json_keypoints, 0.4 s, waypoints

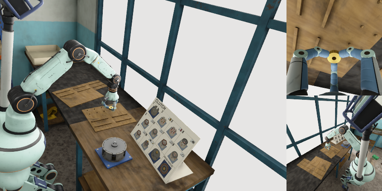R 528 42 43, 0 0 -100, 10 100 0, 28, tips 0 -22 131, 19 11 131, -19 11 131. Base. Camera -154 -1129 922, 56 68 -48, 81 -56 15
{"arm": {"points": [528.1, 42.7, 162.9, 525.9, 18.6, 42.9, 530.5, 66.4, 42.9], "thumb": [0.0, -22.2, 131.1], "index": [18.8, 10.7, 131.3], "middle": [-19.5, 10.9, 131.0]}, "base": [0.0, 0.0, 0.000]}

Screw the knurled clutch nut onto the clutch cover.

{"arm": {"points": [468.9, -86.2, 193.0, 469.3, -103.2, 73.1, 467.1, -69.9, 73.0], "thumb": [0.0, -16.1, 128.1], "index": [9.7, 5.6, 126.2], "middle": [-10.5, 5.9, 126.0]}, "base": [0.0, 0.2, 0.000]}
